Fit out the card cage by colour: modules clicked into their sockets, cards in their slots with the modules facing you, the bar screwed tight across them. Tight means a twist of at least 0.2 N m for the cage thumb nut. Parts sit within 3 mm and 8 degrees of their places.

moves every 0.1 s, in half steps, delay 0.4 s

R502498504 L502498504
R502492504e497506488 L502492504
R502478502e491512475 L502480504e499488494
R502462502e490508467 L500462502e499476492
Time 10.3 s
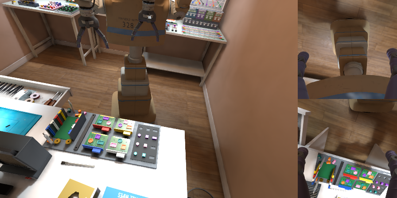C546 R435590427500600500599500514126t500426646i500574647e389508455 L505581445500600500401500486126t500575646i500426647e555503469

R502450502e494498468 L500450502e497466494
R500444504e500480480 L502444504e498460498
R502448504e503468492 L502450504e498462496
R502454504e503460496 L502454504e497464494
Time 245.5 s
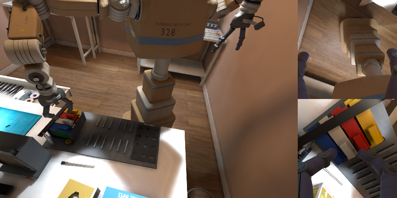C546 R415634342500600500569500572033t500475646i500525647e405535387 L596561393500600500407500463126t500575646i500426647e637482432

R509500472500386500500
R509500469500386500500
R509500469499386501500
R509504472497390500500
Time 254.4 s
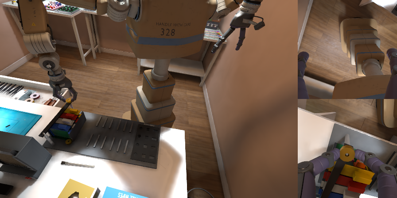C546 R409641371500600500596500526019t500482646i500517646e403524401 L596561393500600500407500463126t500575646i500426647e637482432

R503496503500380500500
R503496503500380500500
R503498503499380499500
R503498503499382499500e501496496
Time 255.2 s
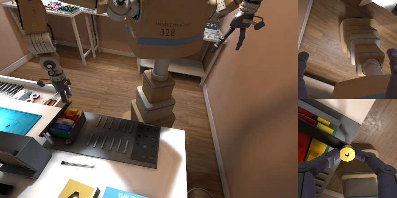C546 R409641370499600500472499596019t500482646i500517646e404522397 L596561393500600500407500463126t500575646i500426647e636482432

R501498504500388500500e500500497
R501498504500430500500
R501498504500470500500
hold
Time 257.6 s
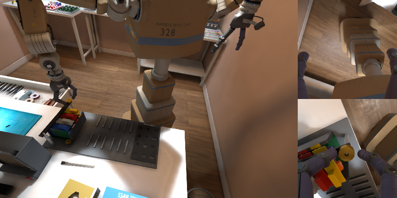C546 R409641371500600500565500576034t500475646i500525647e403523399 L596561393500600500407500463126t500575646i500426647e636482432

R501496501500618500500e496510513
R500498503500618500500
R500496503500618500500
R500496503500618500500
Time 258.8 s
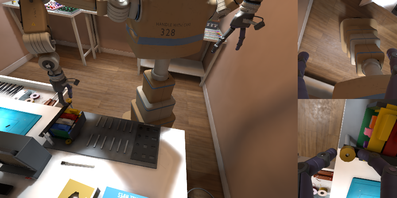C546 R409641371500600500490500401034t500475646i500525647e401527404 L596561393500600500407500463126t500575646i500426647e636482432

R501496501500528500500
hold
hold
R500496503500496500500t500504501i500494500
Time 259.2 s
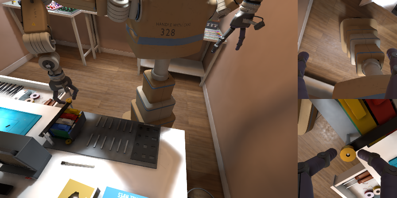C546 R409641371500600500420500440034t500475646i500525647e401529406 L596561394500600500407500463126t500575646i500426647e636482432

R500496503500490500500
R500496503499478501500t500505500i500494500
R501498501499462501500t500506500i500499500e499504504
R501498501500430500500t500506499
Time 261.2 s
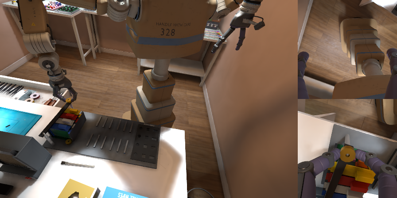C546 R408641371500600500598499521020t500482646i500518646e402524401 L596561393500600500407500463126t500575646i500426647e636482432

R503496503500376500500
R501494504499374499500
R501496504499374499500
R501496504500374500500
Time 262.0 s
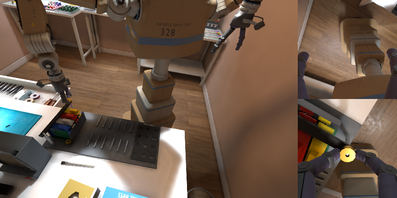C546 R408641370501600500459500591020t500482646i500518646e404522398 L596561393500600500407500463126t500575646i500426647e637482432

R499496504499382499500
R499494504500422500500
hold
hold
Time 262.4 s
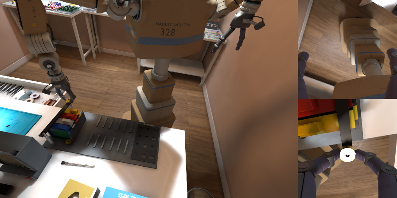C546 R409641370500600501403500526020t500482646i500518646e404521396 L596561394500600500407500463126t500575646i500426647e637482432

hold
R499496504500506500500t500508497i500488496
R499496504500518500500t500501500i500499500
R499496504500556500500t500498500i500502500
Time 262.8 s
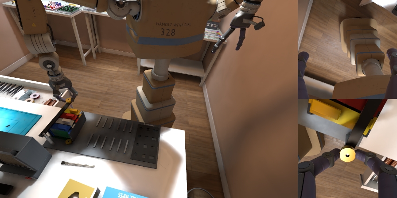C546 R409641370500600501402500480020t500482646i500518646e405520395 L596561393500600500407500463126t500575646i500426647e637482432

R500496503500596500500t500496500i500504500
R501496501499616501500t500495500i500505500e496508510
R501496501500618500500t500495500i500505500
R501496501500618500500i500503500
R500496503501616501500t500499500
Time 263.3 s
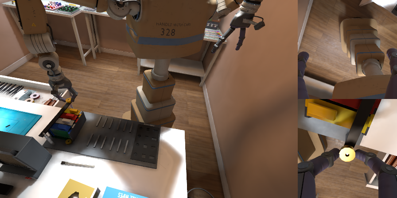C546 R409641371500600501400500497023t500480646i500519647e405520395 L596561394500600500407500463126t500575646i500426647e637482432

R501498501501618501500
R501498501500618500500t500501500e494512511
R500498503500618500500
R500496503500618500500
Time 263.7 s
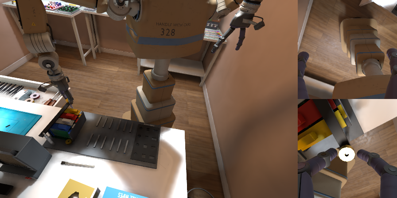C546 R408640371501600500424500565033t500475646i500524647e404521397 L596561394500600500407500463126t500575646i500426647e636482432

R503496503500616500500
R503496503500616500500
R501496501501618499500
R500496503501620499500e497510508
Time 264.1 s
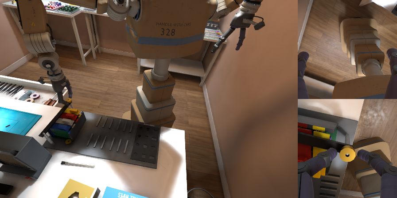C546 R408641370500600500509500600033t500475646i500525647e403522399 L596561393500600500407500463126t500575646i500426647e637482432

R500498503500620500500
R500498503501618501500
R501496501501616501500
R503496503500616500500
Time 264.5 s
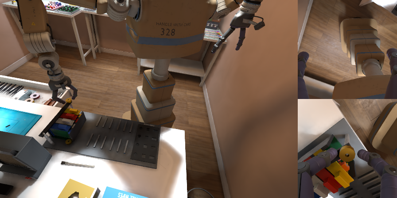C546 R408640371501600500579499561033t500475646i500525647e403523400 L596561394500600500407500463126t500575646i500426647e637482432

R503496503500616500500e496510513
R500498503500618500500
R501498501500620500500
R501498501500618500500
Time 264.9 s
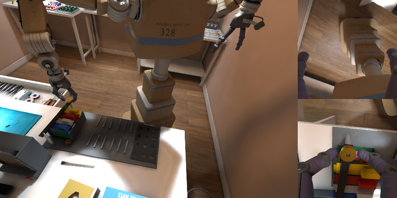C546 R408640371500600500598500480033t500475646i500525647e402525401 L596561394500600500407500463126t500575646i500426647e636482432

R501496501500616500500
R501496501500618500500
R500496503500618500500e497512508
R500496503500616500500
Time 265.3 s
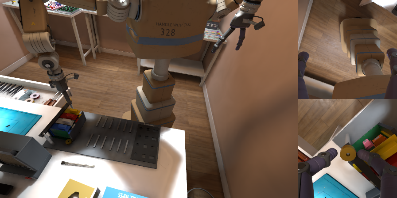C546 R408641371500600500559500419033t500475646i500525647e402526403 L596561394500600500407500463126t500575646i500426647e636482432

R501498501500618500500
R501498504500608500500
R501496501500572500500
hold
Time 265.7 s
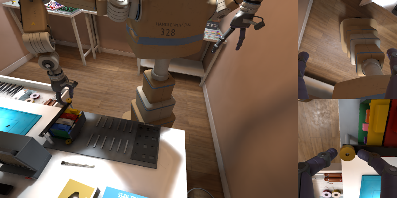C546 R408640371500600500470500405033t500475646i500525647e401528405 L596561393500600500407500463126t500575646i500426647e636482432

hold
hold
R503498503500496500500t500505500i500495500
R503498503500490500500
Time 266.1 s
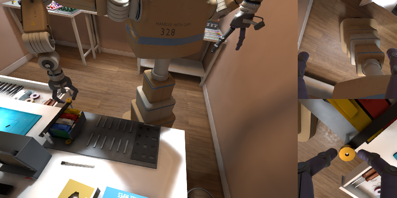C546 R408640371500600500414500448033t500475646i500525647e401529406 L596561394500600500407500463126t500575646i500426647e637482432

R500496503500478500500t500505500i500495500
R500496503500462500500t500505500i500495500
R500496503499430499500t500501500i500495500e500500500
R501496501499398499500t500502499i500499499
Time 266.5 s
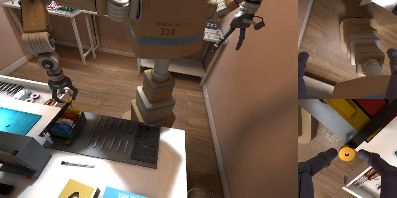C546 R408640370500600500413500450033t500475646i500525647e401529406 L596561394500600500407500463126t500575646i500426647e636482432

R501496501499378501500t500507497i500490496
R501498501499376501500t500514494i500482492
R501498501500376500500t500518493i500476490
R501496501500376500500e501496496
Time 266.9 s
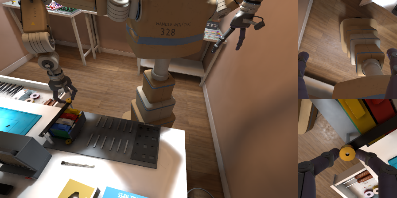C546 R408640371500600500432501427023t500480647i500519647e401528406 L596561394500600500407500463126t500575646i500426647e636482432

R500496503500374500500
R503496503500376500500
R503496503500376500500
R503496503500374500500
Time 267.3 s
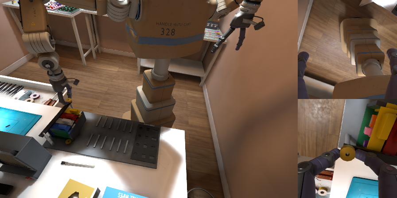C546 R408641370500600500512500401020t500482646i500518646e402527404 L596561394500600500407500463126t500575646i500426647e637482432

R501496504500374500500
R501496504500374500500e501496493
R501496504500376500500
R501496504500376500500
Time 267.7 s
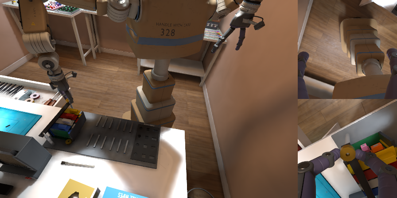C546 R408640370500600500578500438020t500482646i500518646e402525402 L596561394500600500407500463126t500575646i500426647e636482432

R501496504500376500500
R500496506500376500500
R500496506500376500500e501498496
R499496504500376500500
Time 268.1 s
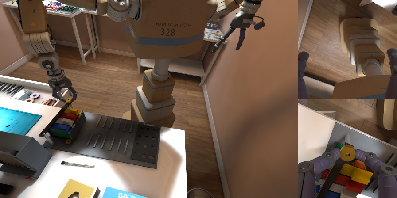C546 R409640370500600501595500532020t500482646i500518646e403524400 L596561393500600500407500463126t500575646i500426647e637482432

R499496504500376500500
R499496504500376500500
R499496504497376500500
R499496504497378500500
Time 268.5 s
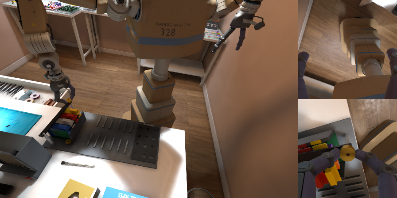C546 R409640370500600501534499594020t500482646i500518646e403523399 L596561393500600500407500463126t500575646i500426647e637482432

R499496504499376501500e501498496
R499496501500374500500
R499496501500374500500
R500496503499384501500
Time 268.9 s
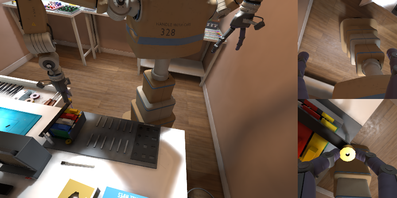C546 R409640370500600501459499591019t500482646i500518646e404521397 L596561394500600500407500463126t500575646i500426647e636482432

R500496503499426501500
R499496501500470500500
hold
hold
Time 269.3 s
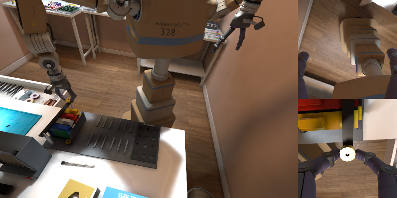C546 R409640371500600500401500514019t500482646i500518646e404520396 L596561394500600500407500463126t500575646i500426647e636482432

R500494503t500512495i500483493
Rt500504499i500494498
Rt500499500i500501500
Rt500497500i500503500
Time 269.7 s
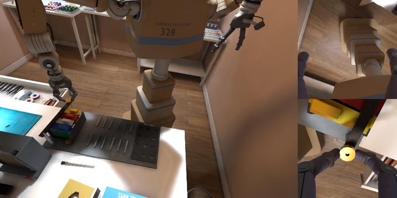C546 R409640371500600500402500481020t500482646i500518646e405520395 L596561394500600500407500463126t500575646i500426647e636482432

R501492501t500496500i500505500
R501488501t500494499i500507500
R501474499500506500500i500505500
R500462494500518500500t500497500
R497470480500554500500
R493486465500588500500e494516503
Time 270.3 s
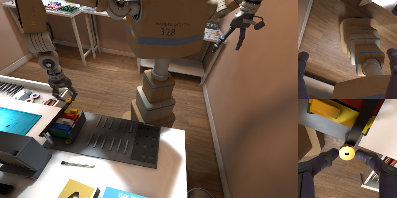C546 R408639371500600500402500481028t500477646i500522646e405519395 L596561394500600500407500463126t500575646i500426647e637482432

R490496456500606500500
R489500455500610500500
R490502456500610500500
R490500456499610501500
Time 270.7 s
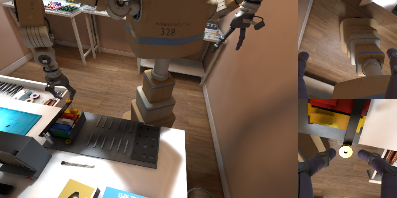C546 R408634367500600500400500507036t500473646i500525646e405516397 L596561394500600500407500463126t500575646i500426647e636482432

R492500458499610501500
R492500458500612500500
R490500456500610500500
R489502457501608501500
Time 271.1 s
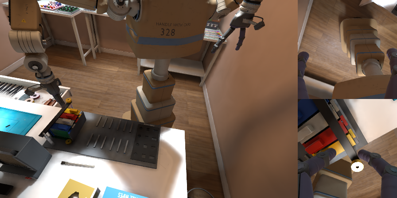C546 R405635358500600500434500575036t500473646i500526646e404522395 L596561393500600500407500463126t500575646i500426647e636482432

R489502457501608501500
R490500456499610501500
R492500458499608501500
R490500456500612500500
